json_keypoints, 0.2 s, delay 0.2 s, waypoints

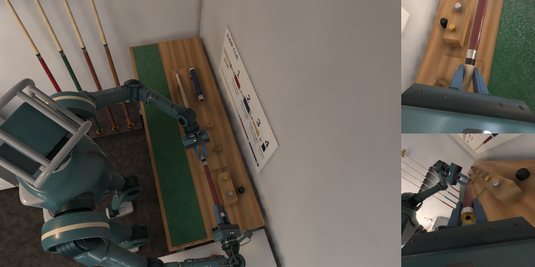R 518 -202 105, 0 99 -11, 77 -7 -63, 25. L 516 40 81, 22 -55 -81, -97 -3 -24, 21. Base. Camera 325 -412 1217, 16 44 -88, 97 -25 5
{"right": {"points": [518.7, -321.2, 118.2, 501.1, -200.4, 119.3, 535.7, -203.4, 91.0]}, "left": {"points": [490.0, 106.3, 178.3, 496.0, 39.7, 76.5, 536.2, 41.1, 86.4]}, "base": [0.0, 0.0, 0.000]}

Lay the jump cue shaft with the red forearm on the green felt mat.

{"right": {"points": [518.3, -320.3, 117.3, 518.6, -199.9, 114.9, 517.9, -202.0, 94.8]}, "left": {"points": [490.1, 105.0, 179.5, 506.3, 39.9, 79.6, 525.7, 40.4, 84.3]}, "base": [0.2, -0.2, -0.001]}
